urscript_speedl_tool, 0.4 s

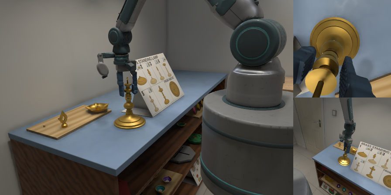R -113 291 1008, -1 100 0, -94 0 -34, 42. Base. Camera 439, -1 30 95, 100 3 0

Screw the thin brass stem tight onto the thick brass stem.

speedl(in_tool([0.038, -0.019, 0.000, -0.01, 0.00, -2.10]), a=5)
rq_move(137)
set_base([0.000, 0.000, 0.000])
